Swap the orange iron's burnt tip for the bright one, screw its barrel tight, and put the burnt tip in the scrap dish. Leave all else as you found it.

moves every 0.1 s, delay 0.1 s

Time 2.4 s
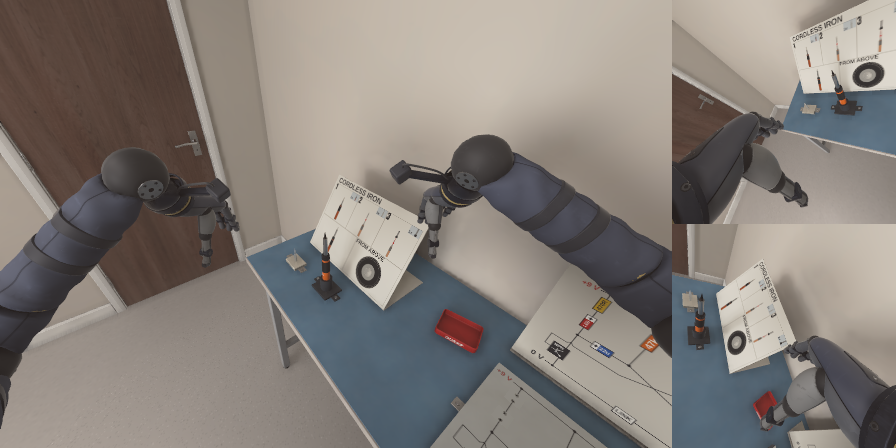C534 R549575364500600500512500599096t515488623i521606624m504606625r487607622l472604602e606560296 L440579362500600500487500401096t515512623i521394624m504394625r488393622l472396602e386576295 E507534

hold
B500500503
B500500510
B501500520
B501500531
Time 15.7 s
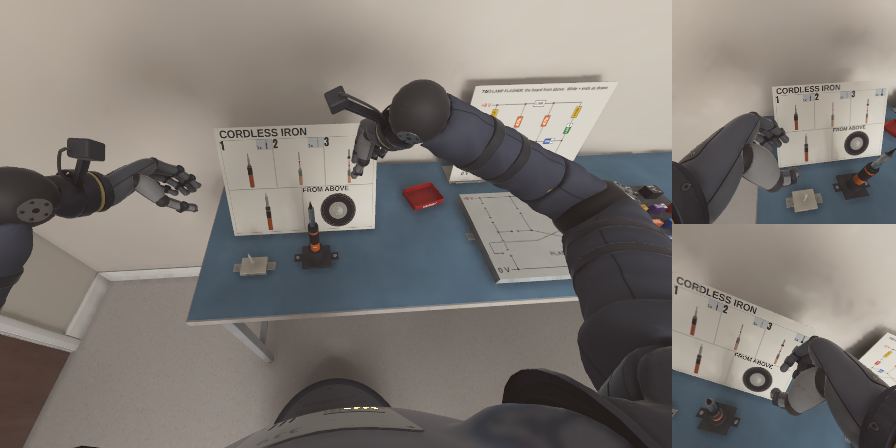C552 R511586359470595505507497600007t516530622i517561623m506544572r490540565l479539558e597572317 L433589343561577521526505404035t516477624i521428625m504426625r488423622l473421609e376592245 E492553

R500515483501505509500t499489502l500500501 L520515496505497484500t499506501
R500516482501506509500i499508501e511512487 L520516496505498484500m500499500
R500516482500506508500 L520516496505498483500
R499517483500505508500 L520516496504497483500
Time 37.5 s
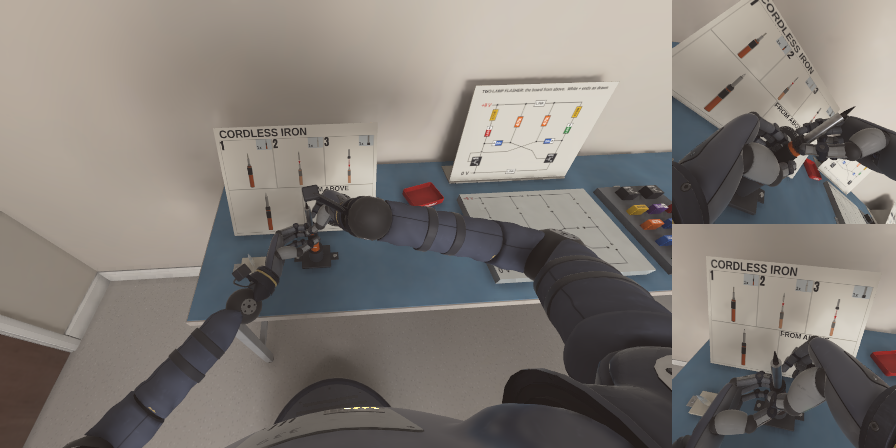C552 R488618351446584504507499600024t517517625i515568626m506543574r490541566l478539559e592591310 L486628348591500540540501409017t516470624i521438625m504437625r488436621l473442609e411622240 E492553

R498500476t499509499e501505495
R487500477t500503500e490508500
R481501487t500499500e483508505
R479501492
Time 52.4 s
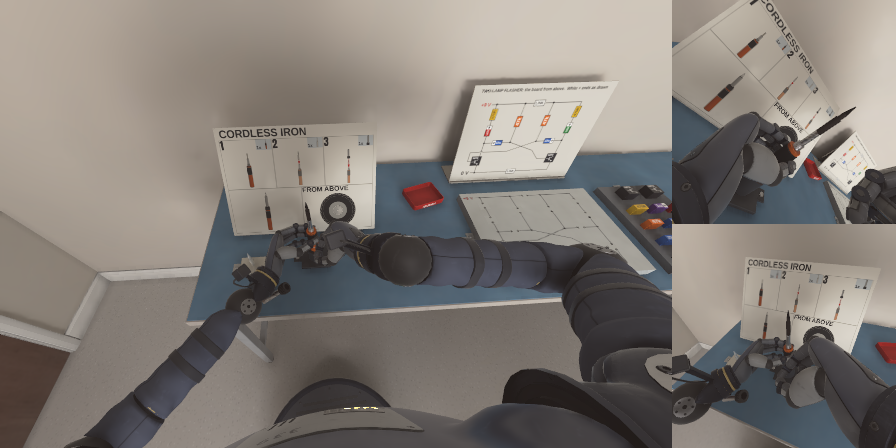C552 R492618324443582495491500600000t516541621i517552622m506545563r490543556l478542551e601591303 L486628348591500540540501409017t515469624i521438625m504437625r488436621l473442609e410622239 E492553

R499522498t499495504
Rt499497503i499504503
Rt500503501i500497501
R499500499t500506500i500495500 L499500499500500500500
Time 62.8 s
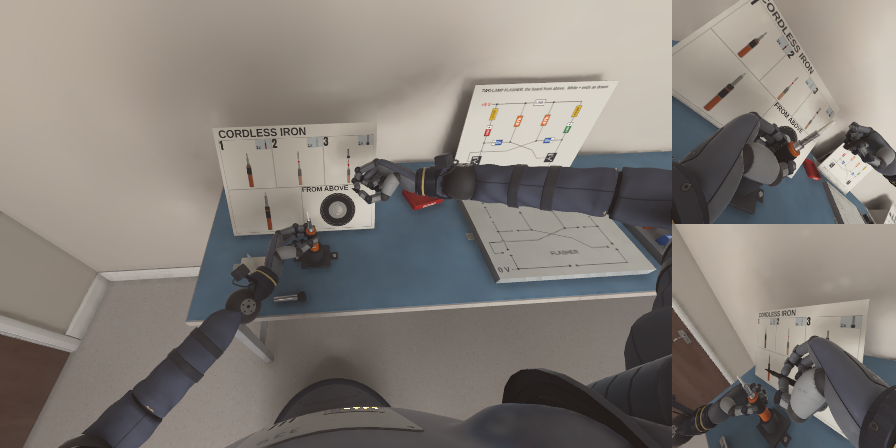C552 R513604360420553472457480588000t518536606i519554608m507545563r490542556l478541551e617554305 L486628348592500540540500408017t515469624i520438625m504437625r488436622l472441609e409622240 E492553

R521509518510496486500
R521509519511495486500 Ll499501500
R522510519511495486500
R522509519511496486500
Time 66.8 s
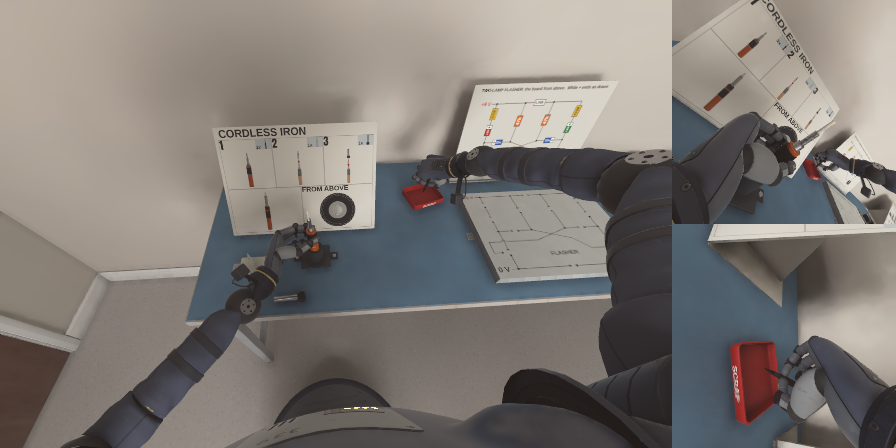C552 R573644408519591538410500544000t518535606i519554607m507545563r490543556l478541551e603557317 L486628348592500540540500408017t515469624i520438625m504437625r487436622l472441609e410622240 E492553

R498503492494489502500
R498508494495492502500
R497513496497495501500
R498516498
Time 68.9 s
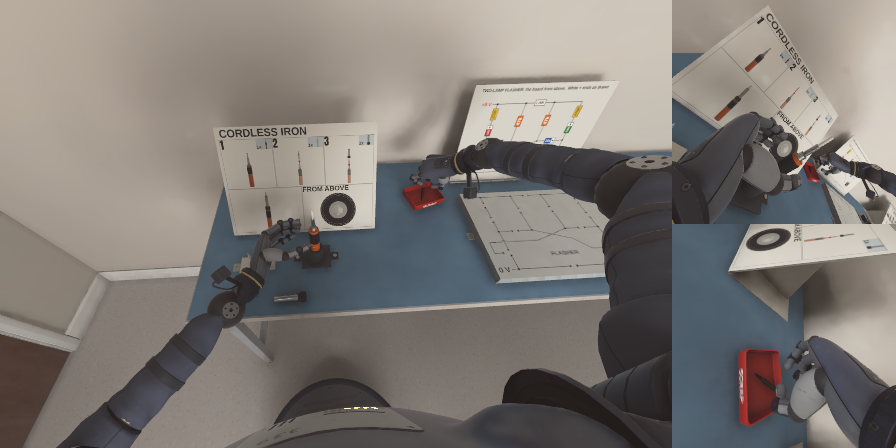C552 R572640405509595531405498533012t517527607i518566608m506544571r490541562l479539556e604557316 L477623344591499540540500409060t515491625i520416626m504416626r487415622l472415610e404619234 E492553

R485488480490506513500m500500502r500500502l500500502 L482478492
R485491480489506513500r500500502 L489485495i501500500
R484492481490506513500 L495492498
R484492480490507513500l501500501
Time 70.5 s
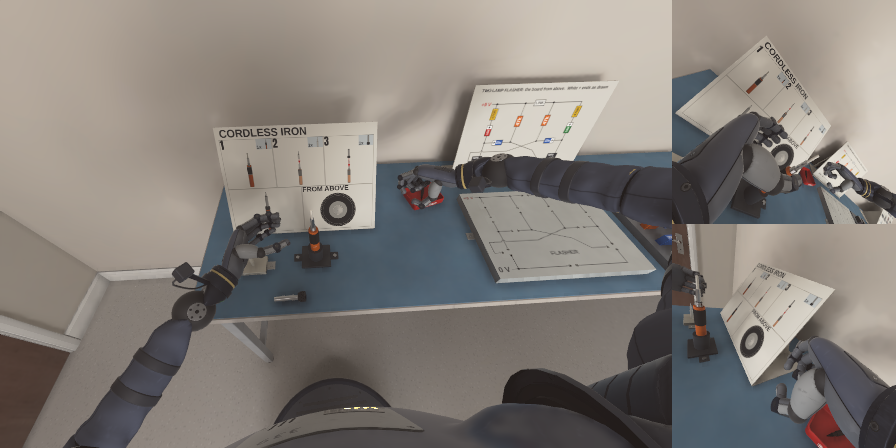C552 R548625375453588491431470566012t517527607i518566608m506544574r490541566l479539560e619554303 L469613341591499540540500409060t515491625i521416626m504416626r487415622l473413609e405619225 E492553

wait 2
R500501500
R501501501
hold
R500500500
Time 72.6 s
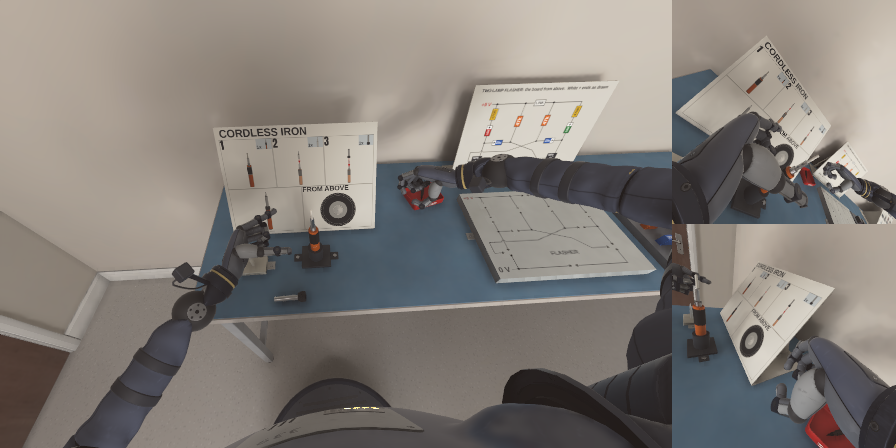C552 R549626376453588491431470566012t517527607i518566608m506544574r490541566l479539560e619555303 L469613341591499540540500409071t515513623i516396624m506456574r490460566l478461561e405619225 E492553

Rt501469516i501532514m498544547r497526551l499509537
Rt498469508i504527506m498558538r495559551l495541547 Ll500500499
Rt497478500m500543518r499559530l491566529
Ri503507499m500523502r500543506l491556507
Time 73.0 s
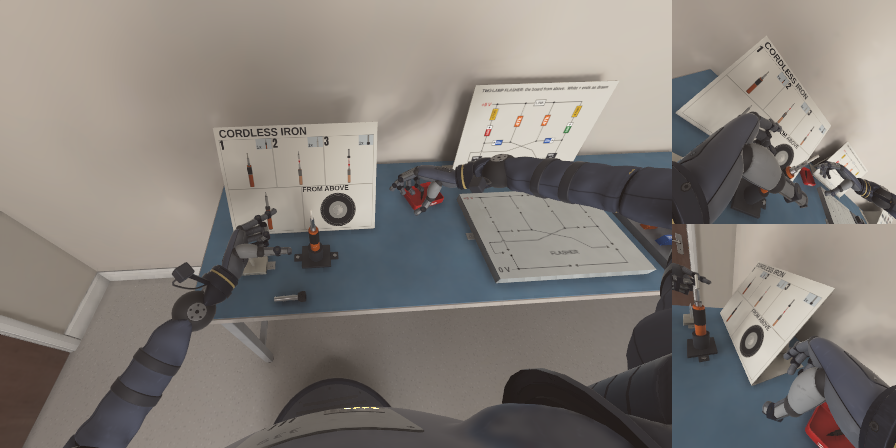C552 R549626376453588491431470566086t517495625i519601625m504589625r486577622l476559606e619555303 L469613341591499540540500409071t515513623i516396624m506456574r490460566l478461560e405619225 E492553

Rm500511500r502516498l498530493
Rr500508499l501509495
hold
Rl500501499
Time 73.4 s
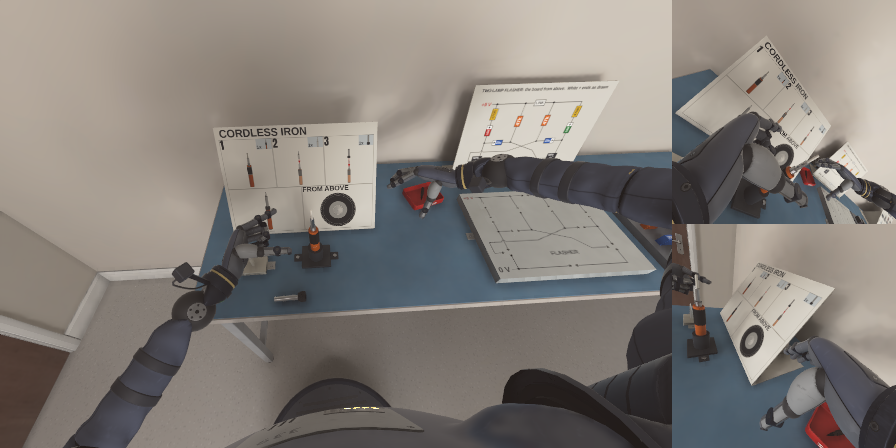C552 R549626376453588491431470566096t515488623i521604625m504605626r488604622l472603603e619555303 L469613341591499540540500409071t515513623i516396624m506456574r490460566l478461560e405619225 E492553

R499499499499500501500t500511501i500494500m500494499r500493500l500496503 L499500500t500493501i499507501
R497498498498501503500t500517501i500489500m500489499r500488500l500491505 L496500500500501501500t500488501i499512501
R493497495496503505500i500488500m500489500r500489500l500493504 L494500501499502503500t500488501i500512500
R489496492494504508500t500513500i500489500m500487500r500489500l501493503 L493500501499503503500t500489498i500507499
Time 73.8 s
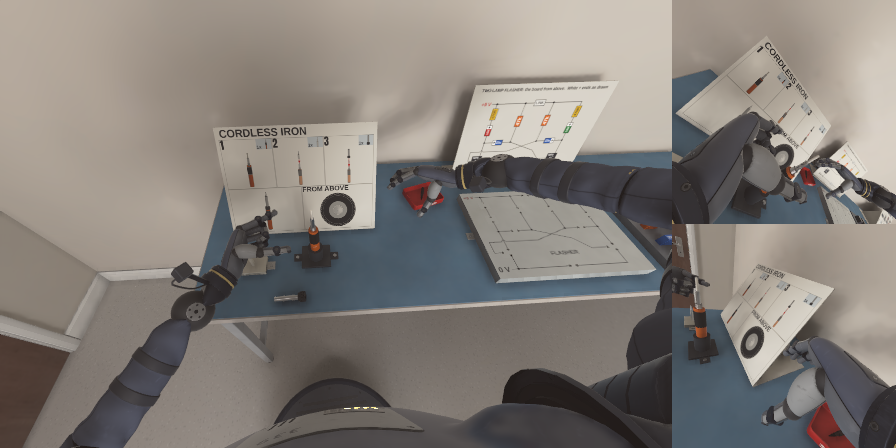C552 R548625375451587490432470567087t515497624i521597626m504600625r487600622l472600604e619555303 L468613341592500540540500408062t515506624i515403626m506456574r490460566l478461560e403618226 E492553

R486494490492505511500t499514500i500487500m500487500r500489500l501493503 L492501500499503503500t500489492i500508489
R485493489490506513500t499508500i500487500m500488500r500489500l500493503 L487502501499503505500t501486484i501512482e478485507
R484493488489507513500t500507500i500490500m500488500r500488500l500487502 L485504501499504506500t501489485i501511484e486489503
R484493488489507513500t500504500m500495500r500495500l500488501 L483506501498505506500t501489489i501509491
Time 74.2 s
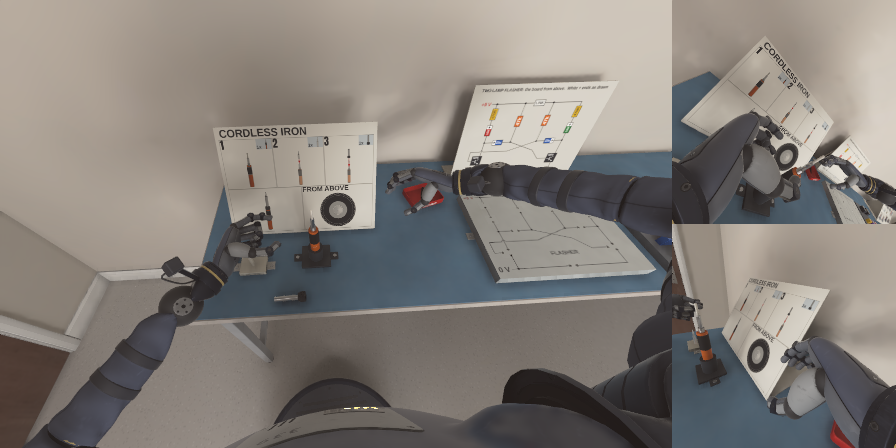C552 R541622370436575484444469577053t515514624i521580625m504583625r487584622l472590609e620558300 L463614341593507535535501406034t516488614i516420612m506456574r490460566l478461560e394612229 E492553

R484494487490507514500t500503500m500495500r500495500 L482508501498506507500t501489496i501510498
R483494487490507514500t500499500m500499500r500497500 L481510501499506507500t501490498i501506499
R483494488490506514500t500504500i500496500m500498500 L480512500499506507500t500497500i501505500
R483493488490506514500t501500500i500499500m500499500 L479514500498506507500i501503500
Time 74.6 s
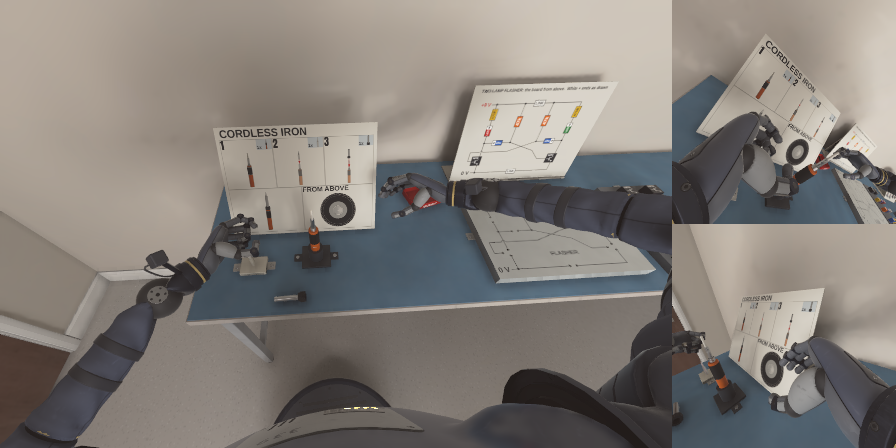C552 R534619365422560481457472586046t515516624i521577625m504578625r487579622l473579610e622561298 L456618341595516528528502404019t517477607i517430608m506456574r490460566l478461560e393611229 E492553

R483494487490507513500t500505500i500497500m500498500 L478515501498505507500i500502500
R483494487489507513500t500499500i500502500m500499500 L479515500498505507500t500498500
R483494487489506514500 L479515500498506507500t500498499i500503499
R482493486490506514500 L479515500498506507500i500501500
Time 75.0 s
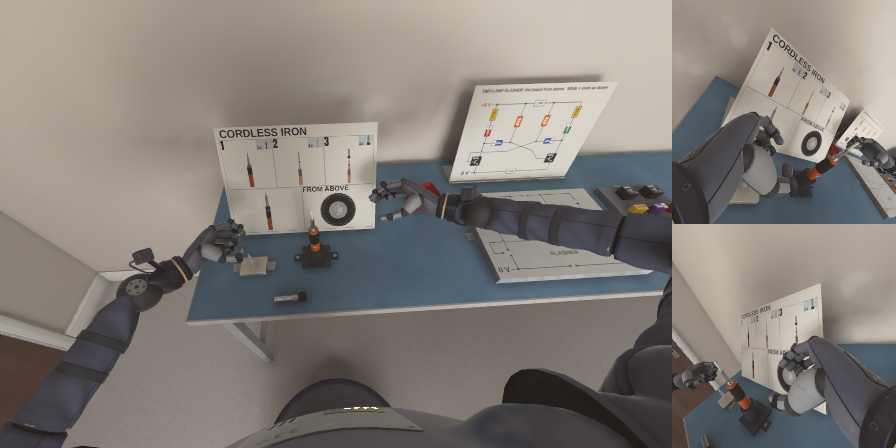C552 R526616360410540481471479593041t515519624i521574625m504576625r487577622l473579610e623567295 L447625341595526519520501402017t517477607i517432608m506456574r490460566l478461560e391610229 E492553

R482494487490507513500 L480516500499506507500t500498499i500503499
R482494487490507513500 L483517501499505506500t501499500i500499500
R481496486490506514500 L490518500499504503500
R476500486490506514500 L500520500499503499500
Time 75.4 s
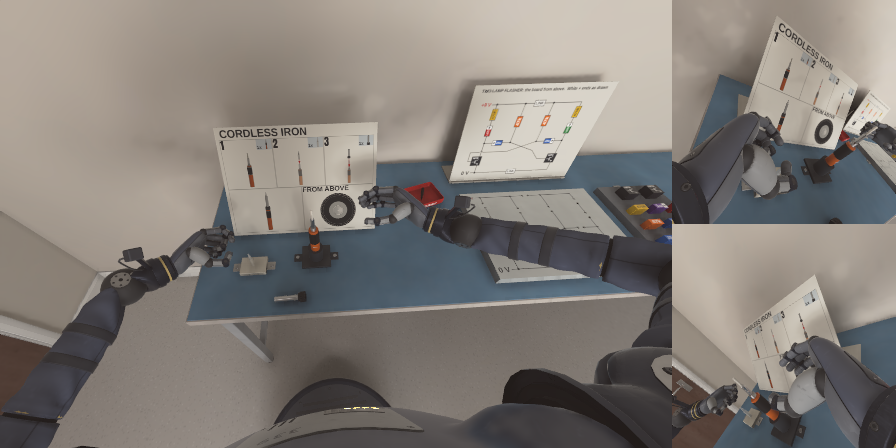C552 R518612354403518486484489598044t515517624i521576625m504576625r487577622l473579610e622575290 L439632341593536510511501401014t517474606i517434607m506456574r490460566l478461560e390609232 E492553

R470509488491506511500 L506521501500502497500
R465522491495504507500 L509520501500502496500
R463530495498501503500e471537503 L509517501500501496500
R466528497e472528506 L509513501500500497500
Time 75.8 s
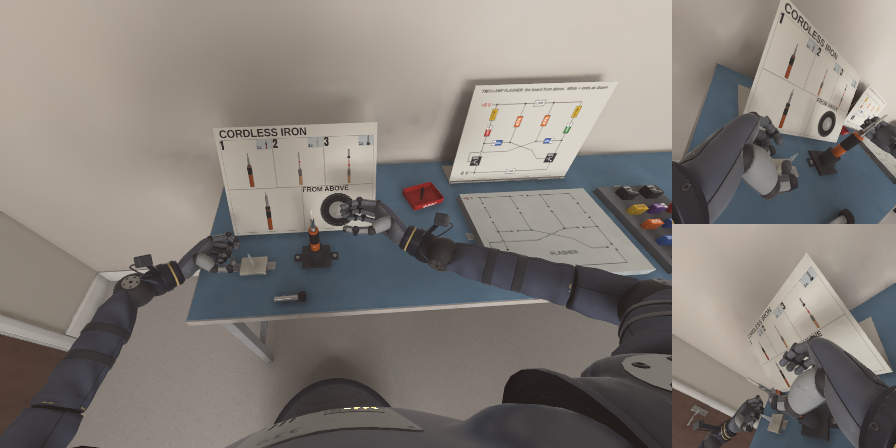C552 R505616350400500493493499600044t515517624i521576625m504576625r487577622l473579610e615591287 L440641341594533507507500400014t518474606i517433607m506456574r490460566l478461560e395613235 E492553

R472521498e476522503 L509510501500500498500
R477515498e480519501 L509507500500500499500
R481510498e484515500 L508505500500500499500
R484507499e486512500 L507504500
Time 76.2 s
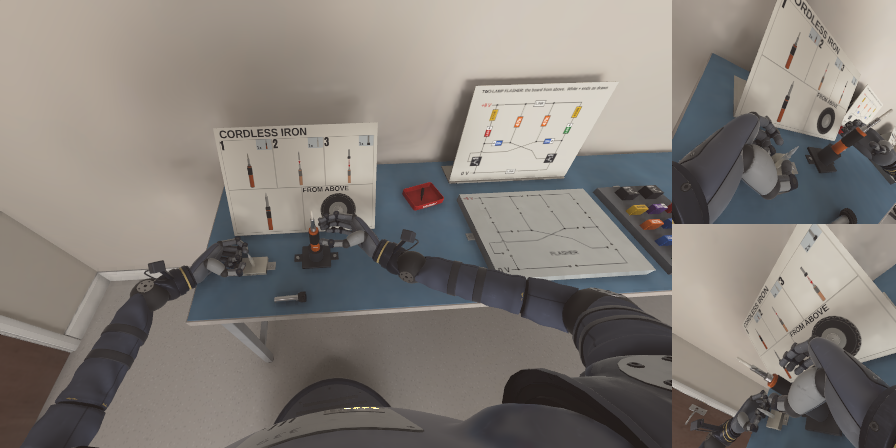C552 R492626348400500493493500600044t515517624i521576625m504576625r487577622l473579610e605601288 L444645341595529506507500400014t518474606i517433607m506456574r490460566l478461560e400616236 E492553

R487506499e489509500 L505503501
R492504499e494505500 L503502501
L502502500
R500500500
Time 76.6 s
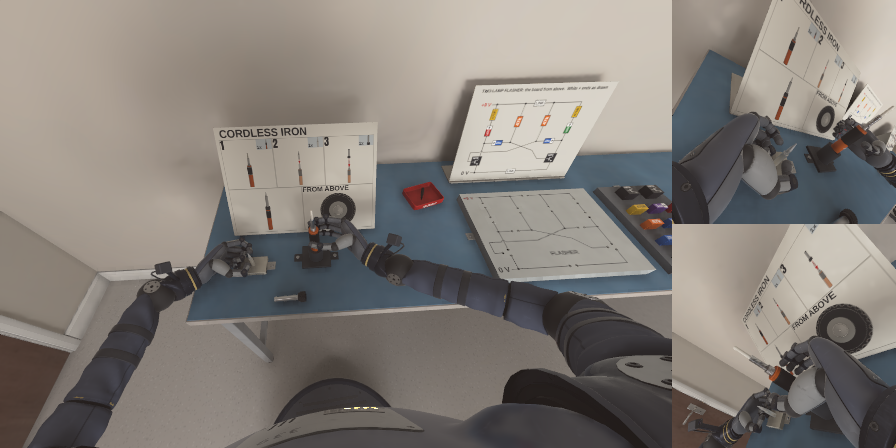C552 R487628348400500493493500600044t515517624i521576625m504576625r487577622l473579610e600605289 L446646341596529506507500400014t518474606i517433607m506456574r490460566l479461559e402617237 E492553

hold
Ll501500500
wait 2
R500501501t500505500i500495500m500495500r500494500l500497500
R501502501
R501502501i500495500m500495500l500497500
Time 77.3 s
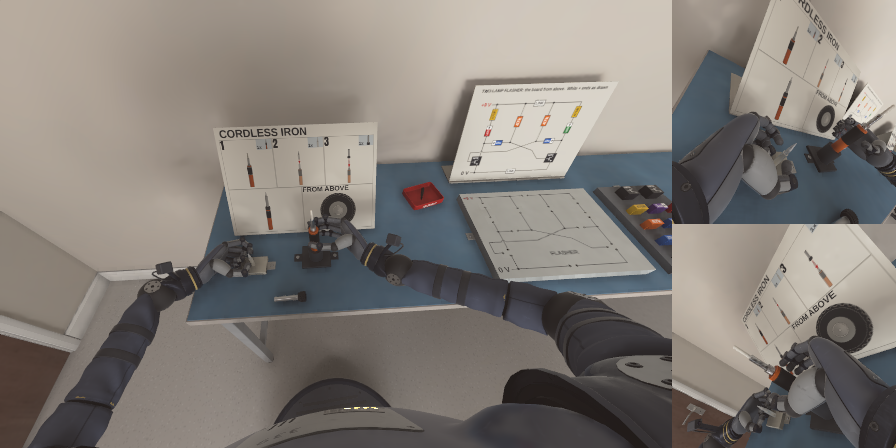C552 R487628348400500493493500600043t515518624i521576625m504575625r487576622l472579610e600605289 L446647341595529506507501400014t518474606i517433607m506456574r490460566l479461559e401617237 E492553

Rt500504500i500495500m500495500r500494500l500496500
Rt500504500i500495500m500495500r500494500 Ll500500501
Rt500504500i500495500m500495500r500494500l500496500
Rt500504500i500495500m500495500r500494500l500496500 Ll499500501
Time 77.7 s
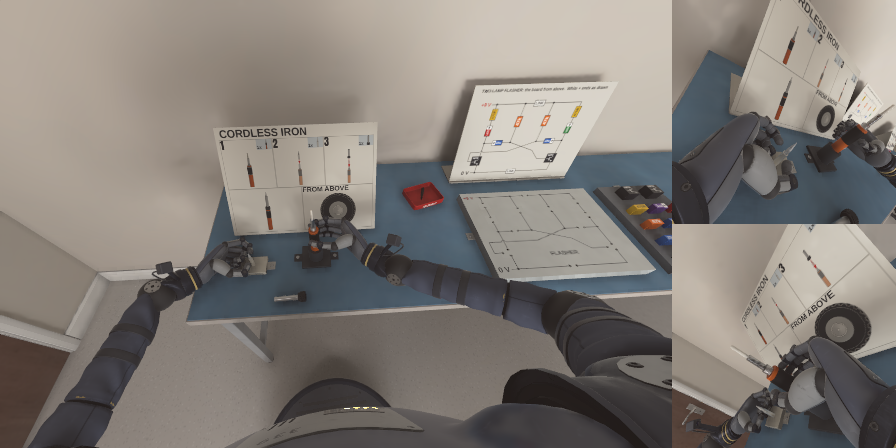C552 R487629348400500493493500600030t515523624i521569625m504568625r487568622l472574610e600605289 L446647341595529506507501400014t518474606i517433607m506456574r490460566l479461560e401617237 E492553

Rt500504500i500495500m500495500r500494500l500496500 Ll499500500
Rt500504500i500495500m500495500r500494500l500495500
Rt500499500i500495500m500495500r500499499l500495500
Ri500494500m500500499l500494500
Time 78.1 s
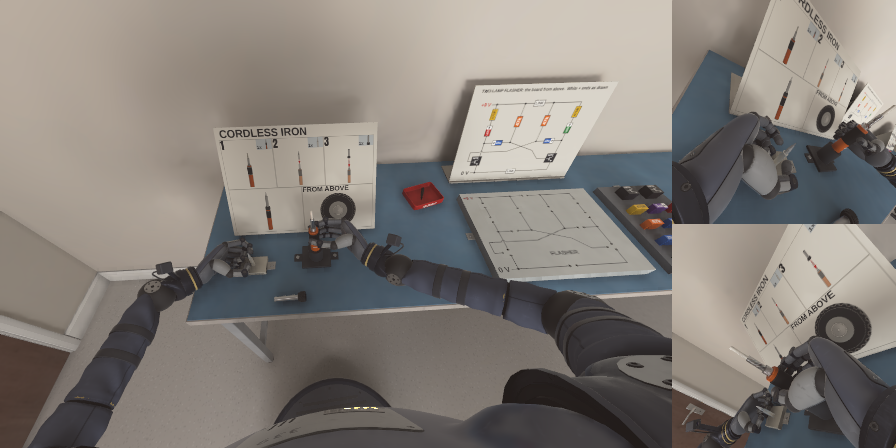C552 R487629348400500493493500600021t515527625i521563626m504563625r487563623l472569610e600605289 L446647341595529506507500400014t518474606i517433607m506456574r490460566l478461560e401617237 E492553

Rt500508498i500497499m500499499r500497499l500491500
Rt502523494i500493497m500496498r500498499
Rt503534488i500487494m500492497r501496499
Rt504534486i499483493m500490496r501495498l501497499 Ll501500500
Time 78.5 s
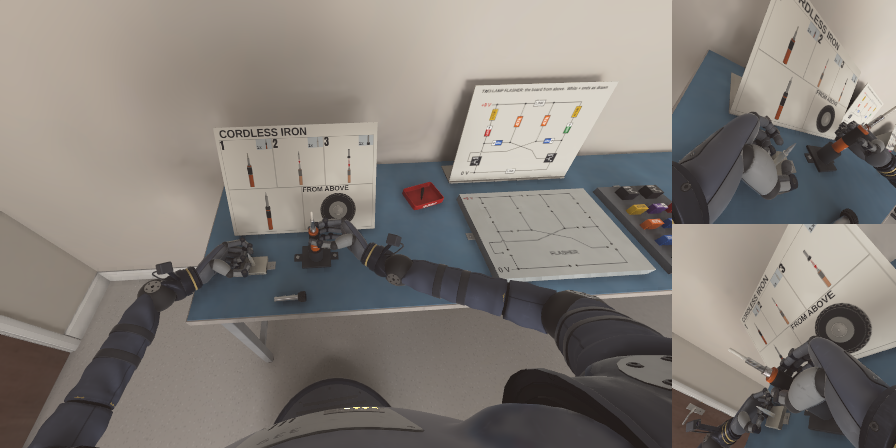C552 R487629348400500493493500600018t515528624i521561625m504562625r487563622l472560610e600605289 L446647341595529506507500400014t518474606i517433607m506456574r490460566l478461560e401617237 E492553

Ri499482493m501489496l501496499
R501499500
Rt503532487l501497499
R502500499
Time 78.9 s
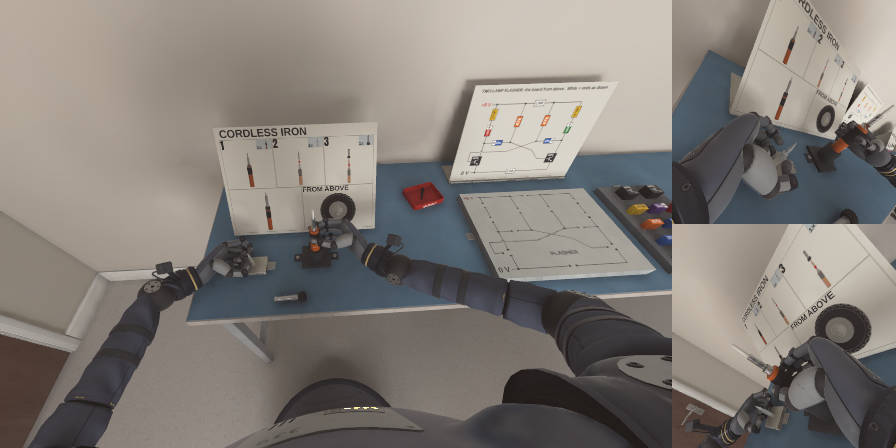C552 R487629349400500493493499600017t516530624i521561625m504562625r488563622l472559609e600605289 L446647341595529506507500400014t518474606i517433607m506456574r490460566l479461560e401617237 E492553

hold
R502500500
hold
hold
Ll499500500
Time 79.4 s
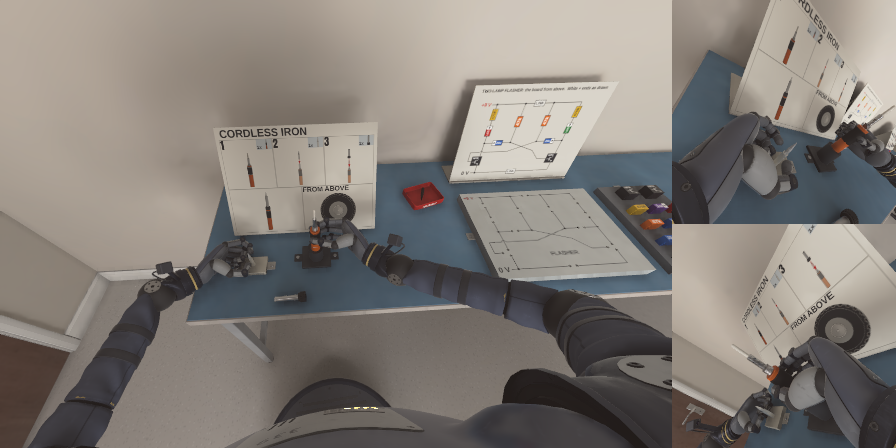C552 R488629348400500493493499600017t516530624i521561625m504562625r488563622l472558609e600604289 L447647341595529506507500400014t518474606i517433607m506456574r490460566l479461560e402617237 E492553

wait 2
L501500499t500495500i500504500
Rm500488495l500499500 L501499499
Li500504500
Li501505500l501500500
Lt500499500
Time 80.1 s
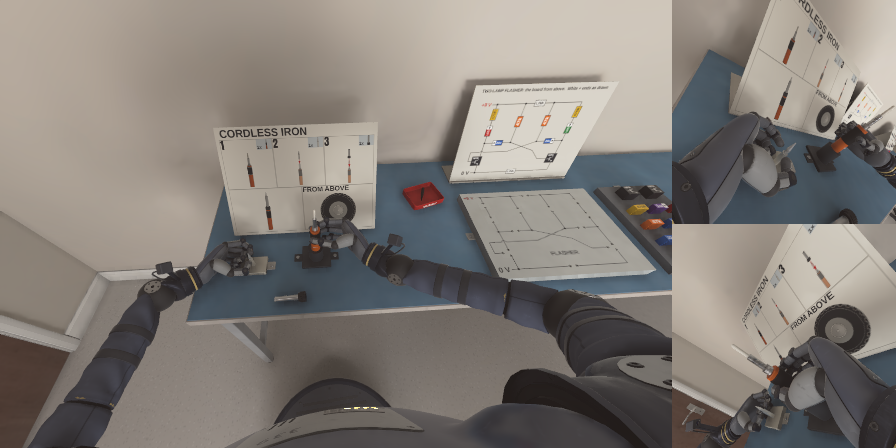C552 R488629348400500493493499600017t516530624i521561625m504561625r488563622l472558609e600604289 L447646341596529506507500400008t518469606i518436607m506456574r490460566l478461560e402617236 E492553

Lt500499500i501505500
Lt500497500i500505500
Lt500497500
Lt500496500i500505500
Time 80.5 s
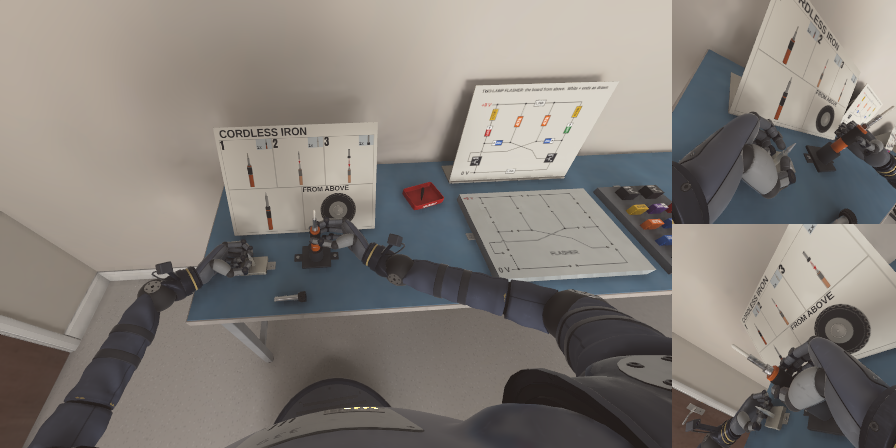C552 R488629348400500493493499600017t516530624i521561625m504561625r488563622l472558609e600604289 L447646341596529506506500400002t518467606i518443608m506456574r490460566l479461560e402617236 E492553

Lt500497500i501505500
Lt500497500
Lt500500499i500501499
Lt500497497i500503497m500500497r500500497l500500498
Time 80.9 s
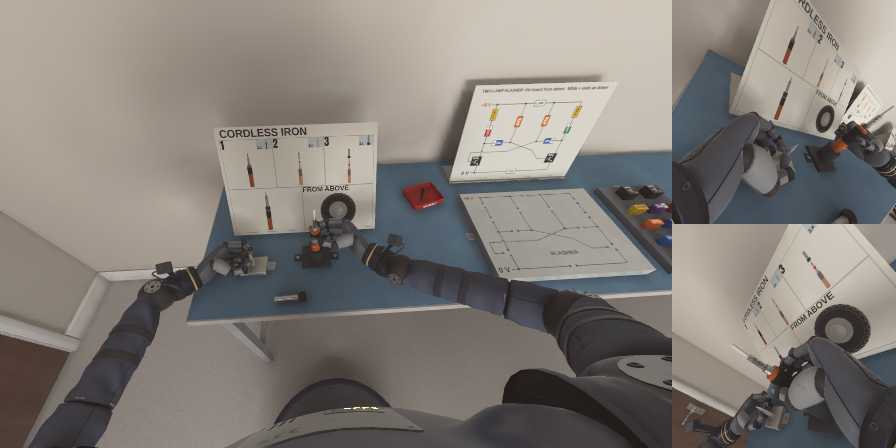C552 R488629348400500493493499600017t516530624i521561625m504561625r488563622l472558609e600604289 L447646341596529506507500400000t518465607i519445609m506456574r490460566l479461560e402617236 E492553

Lt501496497i501504497
Lm500500497r500500497l501500497
Lt501494498i501505498m500500497r500500497
Lm500500497r500500497l501500497
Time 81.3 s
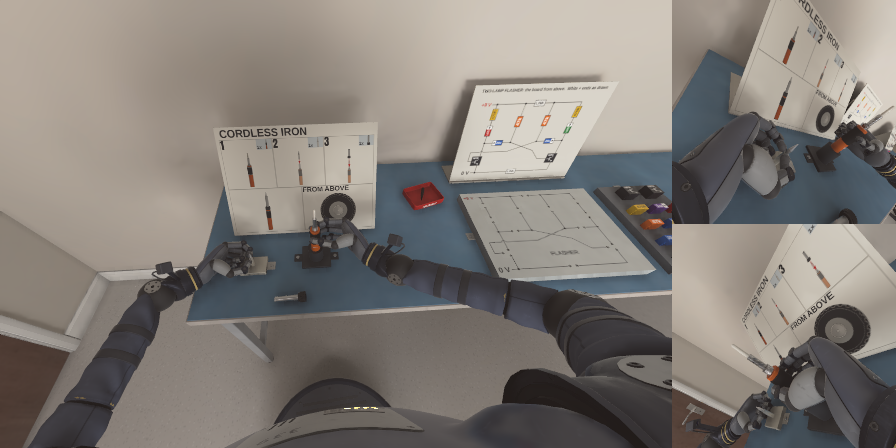C552 R488629348400500493493499600017t516530624i521561625m504561625r488563622l472558609e600604289 L447646341596529506506500400000t518465606i519445608m506456571r490460563l479461557e402617236 E492553

Lm500500497r500500497
Li501506497m500500497r500500497l500500498
L500498499500499497500m500500497r500500497l500500498
Rt502532487m501487494r500495499l501498500 L500496499500499494500
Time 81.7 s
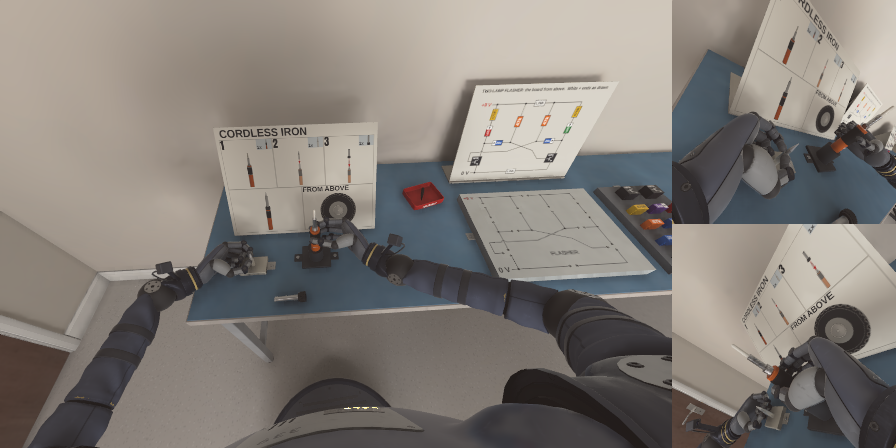C552 R488629348400500493493499600017t516530624i521561625m504561625r488563622l472558609e600604289 L447646341596528506506500400000t518465607i519446608m506456567r490460560l479460555e402617236 E492553

L500495499500500492500m500500497r500499497l500499498
L501495499500500491500i500505497m500500497l500499498
L501495500501500491500t500497498i500503498m500499498r500499499l500499499
L500495500501500491500i500502499m500500501r499498501l500499500
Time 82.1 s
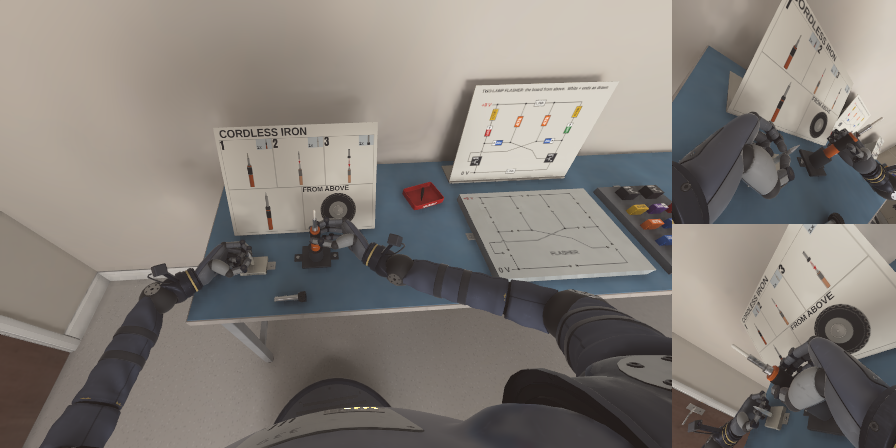C552 R488629348400500493493499600017t516529624i521561625m504561625r487563622l472558610e601604289 L447644341598517507507500400000t518465607i519446608m506456564r490459557l479460552e404619236 E492553

L500495500501500491500m500500502l500500501
L502494500501500492500i501503498
L503493500500500493500t501496498i501504497
L503491500500501494500i501505497r500500499
